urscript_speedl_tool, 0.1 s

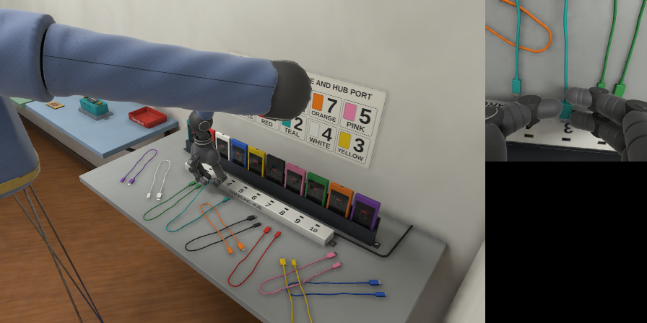R -115 764 1043, 5 99 11, -81 -2 59, 5, tips 0 -16 158, 15 8 161, -15 15 160. Base. Camera 1661, 0 54 84, 100 -1 0

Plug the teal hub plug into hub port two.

speedl(in_tool([-0.066, 0.103, -0.056, -1.14, -0.11, 0.57]), a=5)
rq_move(255)
set_thumb([0.000, 0.000, 0.000])
set_index([0.000, 0.000, 0.000])
set_middle([0.000, 0.000, 0.000])
set_base([0.000, 0.000, 0.00])
